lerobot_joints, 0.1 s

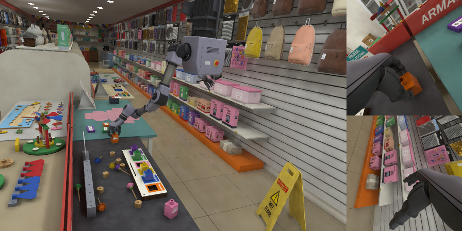R joints 40 38 49 157 69 -154, 542 -698 329, -35 -46 -82, 62 -77 16, 96, tips 15 -12 123, 26 105 124, 5 106 125, -16 106 122, -40 102 103. L joints -8 22 67 -18 -59 99, 308 555 62, 0 0 -100, -7 -100 0, 48, tips 15 -15 125, 23 -77 125, 5 -77 126, -11 -40 66, -27 -38 59. Torso joints 696. Base. Camera -1258 1244 745, 75 -60 -28, -60 -79 8
{"right_j1.pos": 39.5, "right_j2.pos": 37.7, "right_j3.pos": 49.5, "right_j4.pos": 157.5, "right_j5.pos": 68.6, "right_j6.pos": -153.6, "right_grip.pos": 100, "right_thumb_x.pos": 15.0, "right_thumb_y.pos": -12.0, "right_thumb_z.pos": 123.1, "right_index_x.pos": 25.9, "right_index_y.pos": 105.4, "right_index_z.pos": 124.4, "right_middle_x.pos": 5.0, "right_middle_y.pos": 106.3, "right_middle_z.pos": 125.3, "right_ring_x.pos": -16.1, "right_ring_y.pos": 106.2, "right_ring_z.pos": 121.7, "right_little_x.pos": -39.7, "right_little_y.pos": 102.0, "right_little_z.pos": 103.2, "left_j1.pos": -8.4, "left_j2.pos": 21.5, "left_j3.pos": 66.9, "left_j4.pos": -18.4, "left_j5.pos": -58.6, "left_j6.pos": 99.2, "left_grip.pos": 50, "left_thumb_x.pos": 15.0, "left_thumb_y.pos": -14.8, "left_thumb_z.pos": 124.6, "left_index_x.pos": 23.2, "left_index_y.pos": -77.3, "left_index_z.pos": 125.5, "left_middle_x.pos": 5.0, "left_middle_y.pos": -77.4, "left_middle_z.pos": 125.8, "left_ring_x.pos": -11.3, "left_ring_y.pos": -40.0, "left_ring_z.pos": 65.7, "left_little_x.pos": -27.0, "left_little_y.pos": -37.6, "left_little_z.pos": 59.4, "t1.pos": 695.8, "forward.pos": 0.0, "left.pos": 0.0, "turn_left.pos": 0.0}

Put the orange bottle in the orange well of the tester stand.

{"right_j1.pos": 39.5, "right_j2.pos": 37.7, "right_j3.pos": 49.5, "right_j4.pos": 157.5, "right_j5.pos": 68.6, "right_j6.pos": -153.6, "right_grip.pos": 100, "right_thumb_x.pos": 15.0, "right_thumb_y.pos": -12.0, "right_thumb_z.pos": 123.1, "right_index_x.pos": 25.9, "right_index_y.pos": 105.4, "right_index_z.pos": 124.4, "right_middle_x.pos": 5.0, "right_middle_y.pos": 106.3, "right_middle_z.pos": 125.3, "right_ring_x.pos": -16.1, "right_ring_y.pos": 106.2, "right_ring_z.pos": 121.8, "right_little_x.pos": -39.7, "right_little_y.pos": 102.0, "right_little_z.pos": 103.2, "left_j1.pos": -7.8, "left_j2.pos": 21.1, "left_j3.pos": 64.8, "left_j4.pos": -19.3, "left_j5.pos": -57.1, "left_j6.pos": 99.8, "left_grip.pos": 40, "left_thumb_x.pos": 15.0, "left_thumb_y.pos": -18.8, "left_thumb_z.pos": 124.6, "left_index_x.pos": 23.2, "left_index_y.pos": -72.3, "left_index_z.pos": 125.5, "left_middle_x.pos": 5.0, "left_middle_y.pos": -71.4, "left_middle_z.pos": 125.8, "left_ring_x.pos": -11.6, "left_ring_y.pos": -40.6, "left_ring_z.pos": 65.4, "left_little_x.pos": -27.3, "left_little_y.pos": -37.6, "left_little_z.pos": 59.5, "t1.pos": 695.8, "forward.pos": -0.3, "left.pos": -0.1, "turn_left.pos": 0.0}
